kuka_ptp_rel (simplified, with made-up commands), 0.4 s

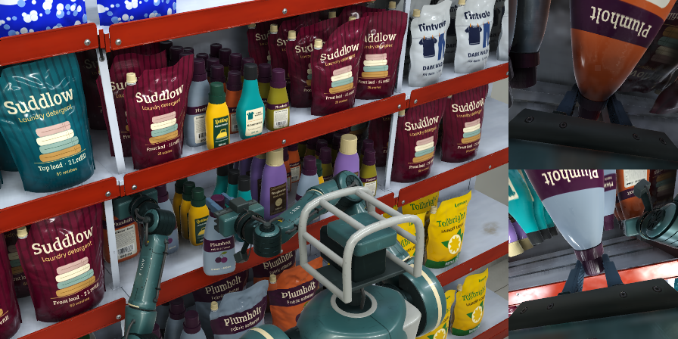R joints 133 -8 -78 97 43 -108 92, 397 122 1275, 100 0 -1, 0 100 1, 33. L joints 74 34 -26 100 16 -71 31, 631 289 1262, 99 11 5, -11 99 0, 49. Torso joints 284. Base. Camera -830 854 2121, 73 -50 -47, -56 -83 0

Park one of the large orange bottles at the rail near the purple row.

R: PTP_REL {A1 1.91, A2 0.37, A3 -1.93, A4 -0.28, A5 1.59, A6 2.19, A7 1.43}
R: GRIP(0.0)
L: PTP_REL {A1 1.58, A2 0.74, A3 0.74, A4 2.86, A5 1.56, A6 -3.85, A7 -0.32}
L: GRIP(38.7)
